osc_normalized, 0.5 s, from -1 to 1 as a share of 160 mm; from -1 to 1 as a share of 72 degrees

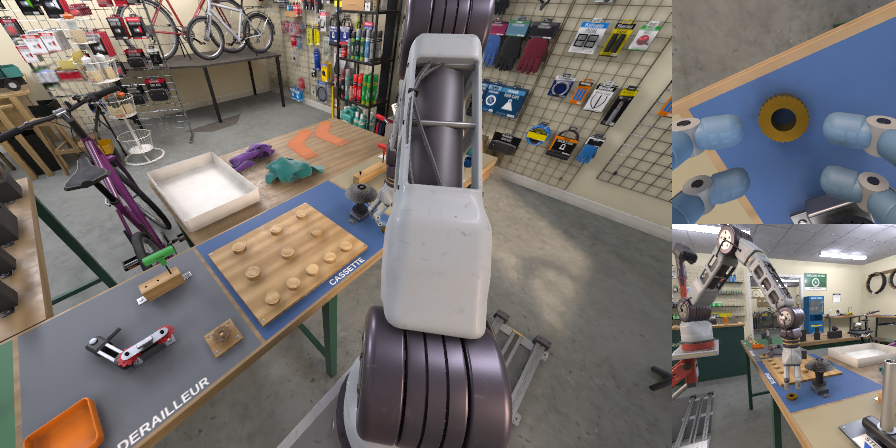R 574 -470 41, 0 0 -100, 39 92 0, 44, tips 18 -30 131, 18 30 130, -18 30 130, -18 -30 131. Base. Camera 212 132 631, 54 -52 -67, -70 -72 0

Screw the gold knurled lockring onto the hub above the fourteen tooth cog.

[-0.011, 0.011, -0.211, 0.000, 0.000, 0.000, 0.40, 0.000, 0.021, -0.007, 0.000, -0.027, -0.007, 0.000, -0.028, -0.007, 0.000, 0.031, -0.009, 0.000, 0.000, 0.000]
